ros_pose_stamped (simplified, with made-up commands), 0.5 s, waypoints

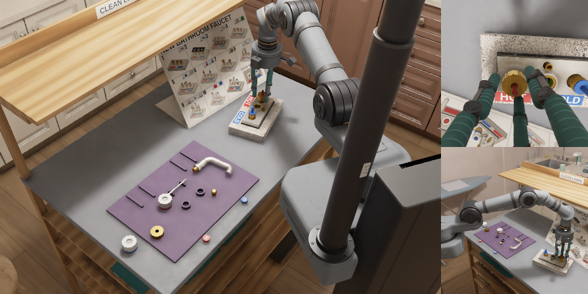R 706 -19 82, 0 0 -100, -100 -6 0, 43. Base. Camera -472 540 1072, 68 -23 -70, -32 -95 0
pose: {position: {x: 0.7061, y: -0.0192, z: 0.0820}, orientation: {x: -0.729, y: 0.685, z: 0.002, w: 0.001}}
gripper: {position: 0.0430}
base: {forward: 0.0000, left: 0.0000, turn_left: 0.000}

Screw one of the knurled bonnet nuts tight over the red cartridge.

pose: {position: {x: 0.7059, y: -0.0190, z: 0.0820}, orientation: {x: -0.913, y: 0.407, z: 0.002, w: 0.000}}
gripper: {position: 0.0221}
